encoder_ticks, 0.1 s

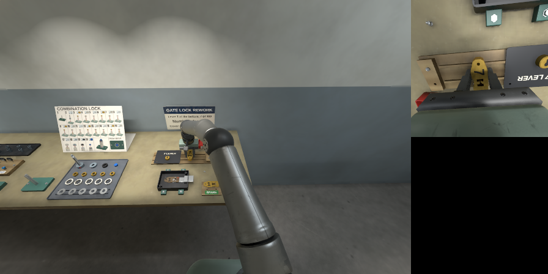R joints -17 64 10 58 -10 59 25, 674 256 31, 0 0 -100, -3 100 0, 36. Torso joints 530. Camera 17 151 750, 76 1 -65, 1 -100 0
1850,2781,2159,2706,1931,2714,2334,36,530

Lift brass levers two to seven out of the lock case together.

1849,2780,2157,2713,1930,2706,2337,26,530
